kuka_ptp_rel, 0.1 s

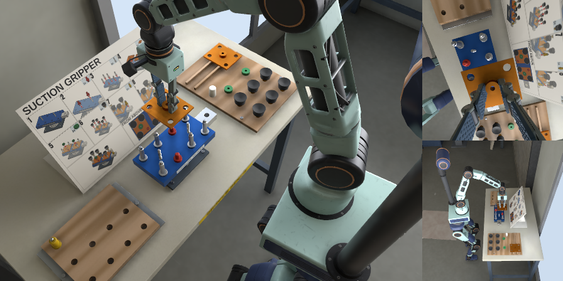R joints -12 19 -18 109 7 54 -91, 475 -27 1030, 0 0 -100, 99 -15 0, 27. Torso joints 383. Base. Camera 43 483 1794, 29 -50 -82, -86 -51 0

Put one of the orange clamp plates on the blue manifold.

PTP_REL {A1 -1.86, A2 0.03, A3 0.90, A4 1.26, A5 -0.18, A6 -1.37, A7 2.71}
GRIP(0.3)
